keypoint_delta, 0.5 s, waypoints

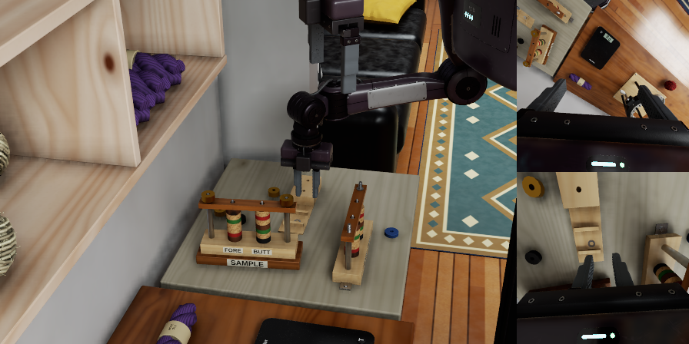R 78 920 1480, 0 100 -1, 97 0 -25, 28. L 91 427 1023, 0 100 0, 30 0 -95, 110. Base. Camera 1014, -2 50 86, 100 4 0

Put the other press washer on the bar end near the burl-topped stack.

R480550508499500499499500499 L500500500 B500500500
